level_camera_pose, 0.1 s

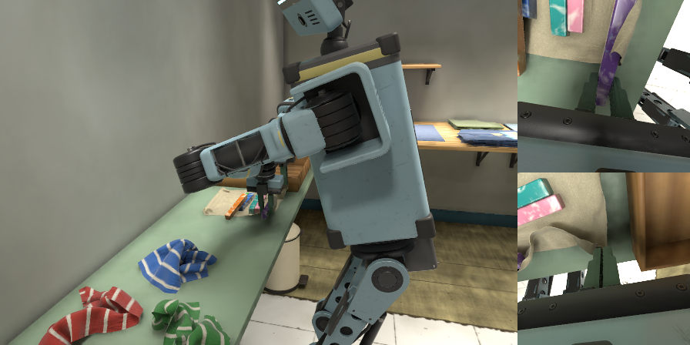R 84 486 1317, 7 100 -3, 28 1 96, 2. L 9 506 1104, 2 100 9, 96 1 -28, 18. Base. Camera 548, -1 32 95, 100 3 0
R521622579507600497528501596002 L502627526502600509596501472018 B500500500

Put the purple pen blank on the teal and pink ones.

R521622579508600497528501596003 L504627526502600507596500472000
